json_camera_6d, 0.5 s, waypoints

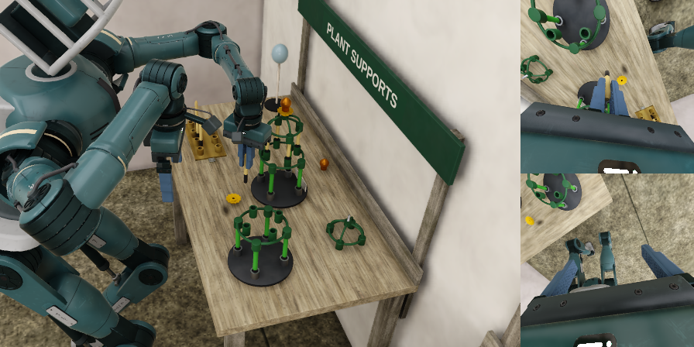R -169 3 1068, -3 78 63, -1 63 -78, 110. L -36 -29 1412, -5 77 63, -88 -33 34, 9. Base. Camera 1740, 4 -78 -63
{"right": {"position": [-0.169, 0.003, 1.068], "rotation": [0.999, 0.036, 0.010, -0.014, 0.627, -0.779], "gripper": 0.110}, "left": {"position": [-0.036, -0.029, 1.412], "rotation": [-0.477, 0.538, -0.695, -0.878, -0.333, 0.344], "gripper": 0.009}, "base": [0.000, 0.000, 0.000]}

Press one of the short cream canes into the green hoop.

{"right": {"position": [-0.169, 0.004, 1.069], "rotation": [0.999, 0.040, 0.013, -0.015, 0.627, -0.779], "gripper": 0.110}, "left": {"position": [0.018, 0.040, 1.319], "rotation": [-0.476, 0.538, -0.695, -0.878, -0.334, 0.343], "gripper": 0.000}, "base": [0.000, 0.001, 0.000]}
